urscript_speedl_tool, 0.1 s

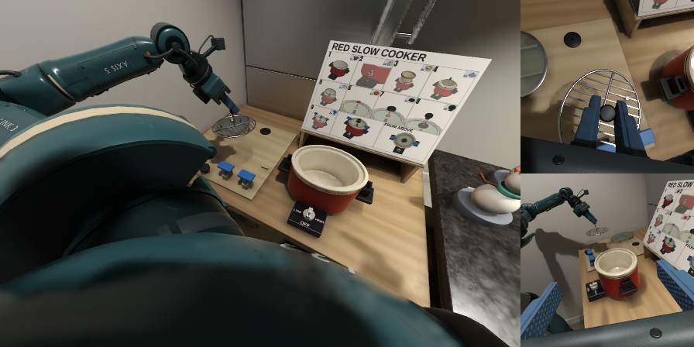R 485 162 108, -75 18 64, 65 0 76, 110. L -82 260 494, 48 82 31, 55 0 -84, 17. Base. Head 50 49. Camera 503, 0 75 66, 100 0 0

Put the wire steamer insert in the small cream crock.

speedl(in_tool([0.000, 0.000, 0.000, 0.00, 0.00, 0.00]), a=5) # right
rq_move(0) # right
speedl(in_tool([0.142, 0.182, 0.030, -0.39, 0.03, 0.55]), a=5) # left
rq_move(237) # left
set_base([0.000, 0.000, 0.00])
set_head([0.00, 0.00])
